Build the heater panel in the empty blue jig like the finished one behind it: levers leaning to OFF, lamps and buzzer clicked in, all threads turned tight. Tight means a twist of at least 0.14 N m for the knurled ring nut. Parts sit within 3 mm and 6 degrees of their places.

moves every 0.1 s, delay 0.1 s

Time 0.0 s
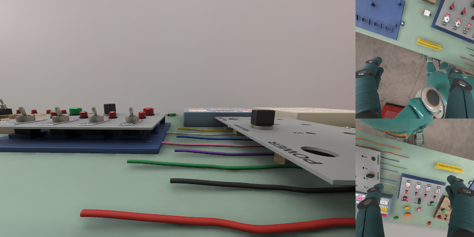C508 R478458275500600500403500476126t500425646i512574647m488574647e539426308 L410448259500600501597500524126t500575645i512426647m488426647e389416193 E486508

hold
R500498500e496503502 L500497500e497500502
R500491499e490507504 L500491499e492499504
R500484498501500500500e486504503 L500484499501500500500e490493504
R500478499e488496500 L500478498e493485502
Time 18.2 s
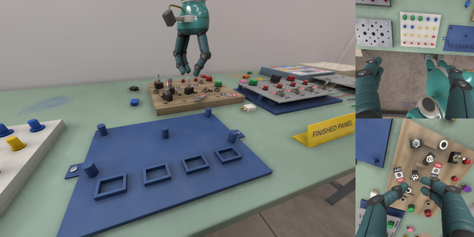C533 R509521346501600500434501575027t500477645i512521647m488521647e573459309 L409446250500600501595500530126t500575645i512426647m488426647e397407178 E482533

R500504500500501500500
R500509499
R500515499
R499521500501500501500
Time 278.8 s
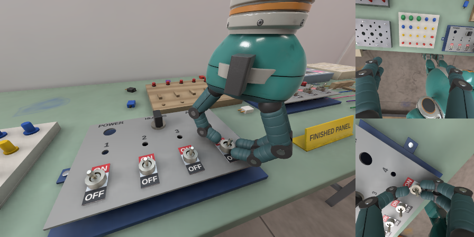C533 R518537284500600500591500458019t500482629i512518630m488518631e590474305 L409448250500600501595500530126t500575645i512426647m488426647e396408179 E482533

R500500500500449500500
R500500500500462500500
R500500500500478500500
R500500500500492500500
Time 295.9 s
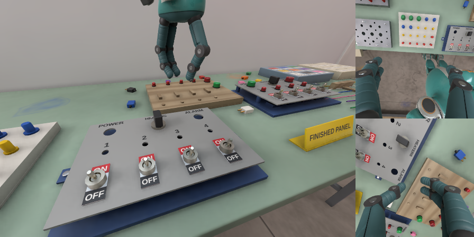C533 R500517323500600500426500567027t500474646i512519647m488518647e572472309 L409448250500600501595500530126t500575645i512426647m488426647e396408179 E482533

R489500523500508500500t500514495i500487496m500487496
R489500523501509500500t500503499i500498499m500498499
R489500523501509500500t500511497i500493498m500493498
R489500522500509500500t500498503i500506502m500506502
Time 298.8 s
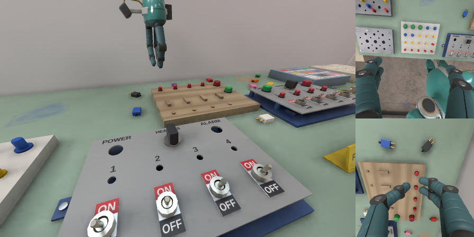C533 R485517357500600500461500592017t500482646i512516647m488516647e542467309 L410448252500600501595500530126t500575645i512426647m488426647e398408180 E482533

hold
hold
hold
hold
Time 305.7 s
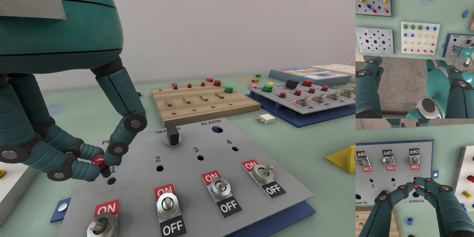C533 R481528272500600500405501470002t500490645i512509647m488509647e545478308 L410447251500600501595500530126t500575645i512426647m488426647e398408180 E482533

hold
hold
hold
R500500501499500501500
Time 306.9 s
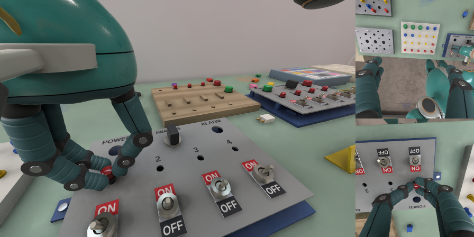C533 R482532273498600498405497470002t500490645i512509647m488509647e548481308 L410447251500600501595500530126t500575645i512426647m488426647e398408180 E482533

R500504500
hold
hold
hold
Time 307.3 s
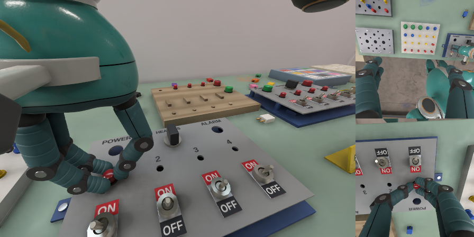C533 R482533273498600498405497470002t500490645i512509647m488509647e548482308 L410447251500600501595500530126t500575645i512426647m488426647e398408180 E482533

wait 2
Rt500503499i500498499m500498499
Rt500498500i500502500m500502500
Rt500495500i500505500m500505500
Rt500495500i500505500m500505500
Ri500505500m500505500
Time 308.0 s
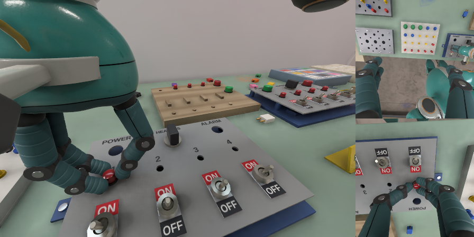C533 R482533273498600498405497470010t500486646i512513647m488512647e548481308 L410447251500600501595500530126t500575645i512426647m488426647e398408180 E482533

Rt500499500i500502500m500502500
hold
hold
R500497499501500499500
R499493499502500498500
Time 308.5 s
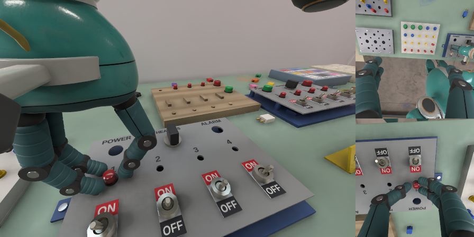C533 R482533273498600498405498470013t500484646i512515647m488514647e548481308 L410447251500600501595500530126t500575645i512426647m488426647e398408180 E482533

R499492499
R500493499
R500496500
R500498500
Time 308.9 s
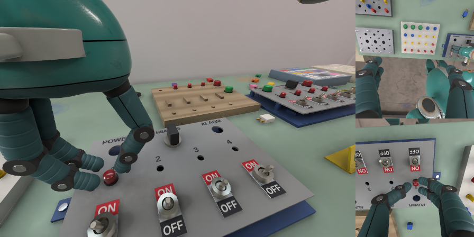C533 R482530273500600500405500470013t500484646i512515647m488514647e547479308 L410447251500600501595500530126t500575645i512426647m488426647e398408180 E482533

hold
Rt500505500i500496500m500496500
Ri500495500m500495500
Rt500505500i500495500m500495500
Rt500505500i500494500m500495500
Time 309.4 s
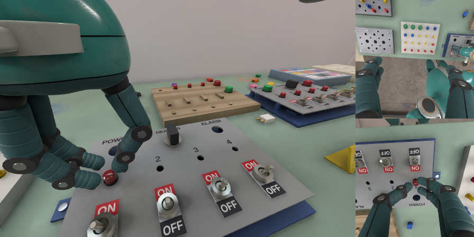C533 R482530273500600500405500470005t500489646i512511647m488511647e546479308 L410447251500600501595500530126t500575645i512426647m488426647e398408180 E482533

Rt500505500i500495500m500495500
Rt500504500i500495500m500495500
Rt500504499i500497499m500497499
R500501500t500507497i500494498m500494498
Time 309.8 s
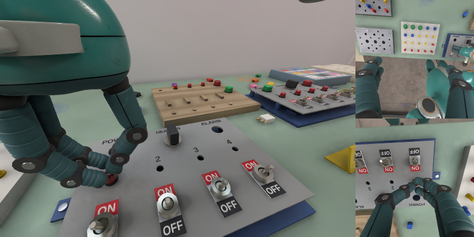C533 R482530273500600500405500470000t500494646i512506647m488506647e546479308 L410447251500600501595500530126t500575645i512426647m488426647e398408180 E482533

R500503500t500510495i500492496m500493496
R500505500t500507497i500494498m500495498
R500506500t500502500i500499500m500499500
R500508500t500503499i500498499m500498500
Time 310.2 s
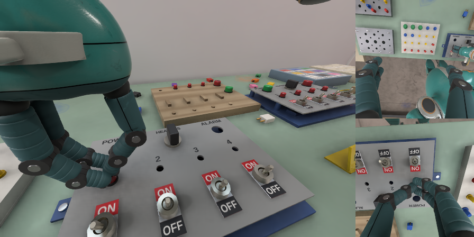C533 R482531273500600500405500470000t500497645i512504646m488504646e547480308 L410447251500600501595500530126t500575645i512426647m488426647e398408180 E482533

R500510500t500505497i500495497m500495498
R500512500t500506497i500493497m500494497
R500514500t500508497i500492497m500492497
hold
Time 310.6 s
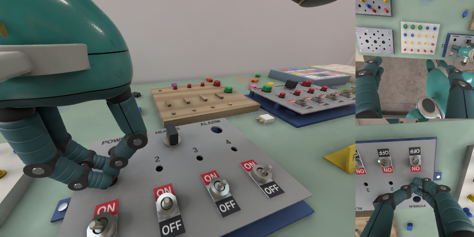C533 R481532273499600500405499470000t500497643i512504646m488504646e547480308 L410447251500600501595500530126t500575645i512426647m488426647e398408180 E482533

hold
R499508500
R499503500
R499491500m500493497
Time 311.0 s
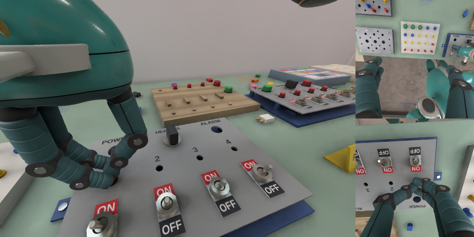C533 R482532273500600500405500470000t500497644i512503646m488503646e546480309 L410448252500600501595500530126t500575645i512426647m488426647e397408180 E482533

R500479501
R502471507500503500500t500505498i500496498m500496498
R505470514500506500500t500504498m500497498
R509477527500511500500t500500499i500500499m500500499
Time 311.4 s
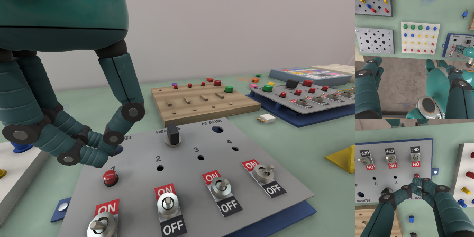C533 R482522275500600500404500473000t500497645i512504646m488504646e547476309 L410447251500600501595500530126t500575645i512426647m488426647e398408180 E482533

R513486539500516500500t500492500i500507500m500507500
R516494549500520500500t500487501i500512501m500512501
R518499555500522500500t500487502i500511501m500511501
R519501557500522499500t500492501
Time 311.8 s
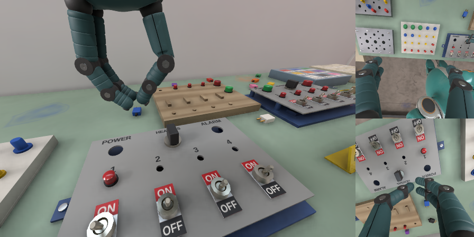C533 R488517293500600500400500498007t500488645i512512647m488512646e557471311 L410447251500600501595500530126t500575645i512426647m488426647e398408180 E482533

R519500557500522500500
R519500557500523500500
R519501556501523500500
R518501557501523500500
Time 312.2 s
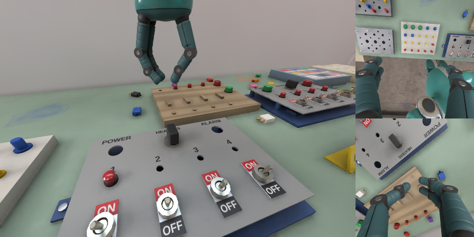C533 R497517321500600499407500537017t500482646i512516647m488516647e570470311 L410447251500600501595500530126t500575645i512426647m488426647e398408180 E482533

R519500558501523500500e504493500
R519500557500523500500
R518500555501522500500
R517503552501521499500
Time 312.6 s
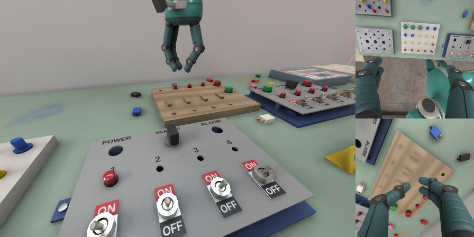C533 R506517346499600499425500566017t500482646i512516647m488516647e570468311 L410447251500600501595500530126t500575645i512426647m488426647e398408180 E482533

R516506549501520499500
R512512539501516500500
R508518527501511500500
R504522514501505500500
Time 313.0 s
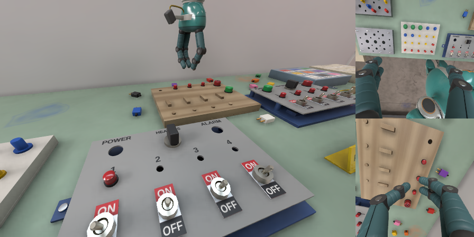C533 R511522364500600499444501583017t500482646i512516647m488516647e563469311 L410447251500600501595500530126t500575645i512426647m488426647e398408180 E482533

R502523506501502500500
R500518502
R500512500
R500505500
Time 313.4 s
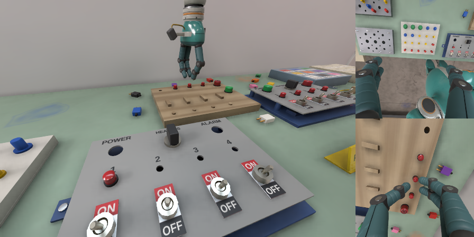C533 R512529365500600500445500584017t500482646i512516647m488516647e562473311 L410447251500600501595500530126t500575645i512426647m488426647e398408180 E482533

hold
hold
hold
R500505499
R500510499
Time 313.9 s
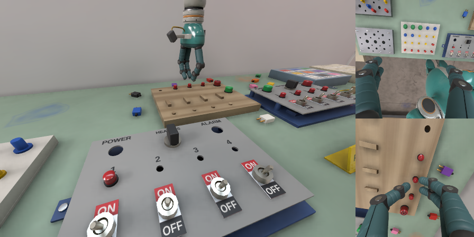C533 R512530365500600500445500584017t500482646i512516647m488516647e562474311 L410447251500600501595500530126t500575645i512426647m488426647e398408180 E482533

R500514499
R500515499
R500511499
R500506500
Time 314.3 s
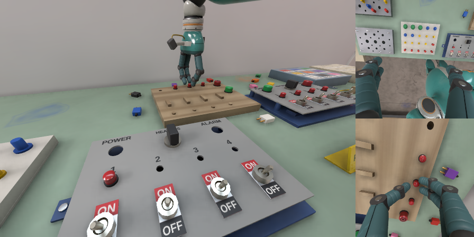C533 R512536365500600500445500584017t500482646i512516647m488516647e562476310 L410447251500600501595500530126t500575645i512426647m488426647e398408180 E482533

hold
hold
hold
Rt500506500i500494500m500494500
hold
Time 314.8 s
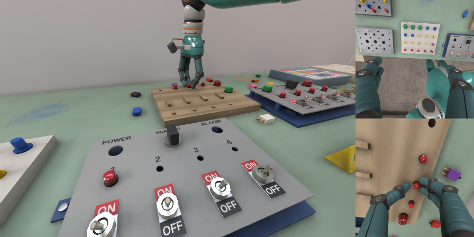C533 R512537365500600500445500584015t500484646i512515647m488515647e562477310 L410447251500600501595500530126t500575645i512426647m488426647e398408180 E482533

Rt500506500i500494500m500494500
Rt500506500i500494500m500494500
Rt500506500i500494500m500494500
R500501500t500502499i500498499m500498499
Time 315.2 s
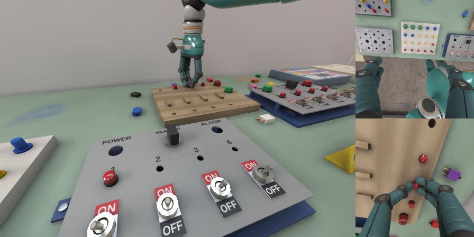C533 R512536365500600500445500584003t500489647i512509648m488510648e562477310 L410447251500600501595500530126t500575645i512426647m488426647e398408180 E482533

Rt500505497i500497498m500496497
Rm500495497
Rt500506498i500496499m500494498
Ri500496499
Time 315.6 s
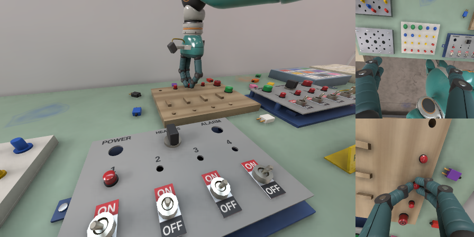C533 R512537365500600500445500584002t500490646i512508647m488510647e562477310 L410447251500600501595500530126t500575645i512426647m488426647e398408180 E482533

hold
hold
R500496500
R500490500
R500479500e501486502
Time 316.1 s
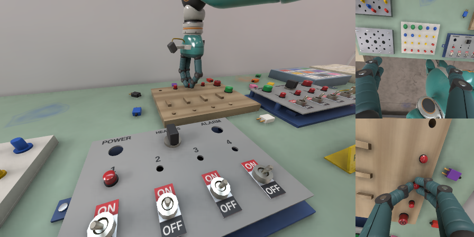C533 R512535365500600500445500584002t500490646i512508647m488510647e563476310 L410447252500600501595500530126t500575645i512426647m488426647e398408180 E482533

R500471499
R499467494500498500500
R497469487499494500500
R495475474499489500500
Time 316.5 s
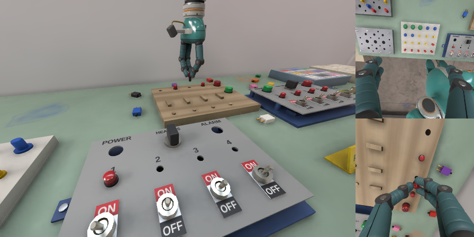C533 R511523363500600500443500582002t500490646i512508647m488510647e565469311 L410447251500600501595500530126t500575645i512426647m488426647e398408180 E482533

R492484462500484500500
R491492450500479500500
R490498443499476500500e520501498
R489500439499474500500e515500498
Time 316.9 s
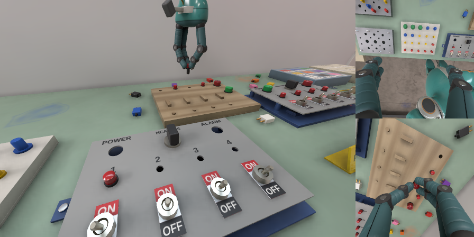C533 R508517345500600500423500564002t500490646i512508647m488510647e574469310 L410447251500600501595500530126t500575645i512426647m488426647e398408180 E482533

R488500439499474500500
R488500440499475500500
R488501439499474500500
R488500439499474500500
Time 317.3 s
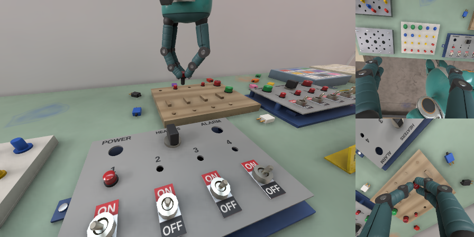C533 R503517318500600501405500530002t500490646i512508647m488510647e576470310 L410447251500600501595500530126t500575645i512426647m488426647e398408180 E482533

R488500439499474500500
R488501441499475500500
R489503444499476500500
R491508452499480500500
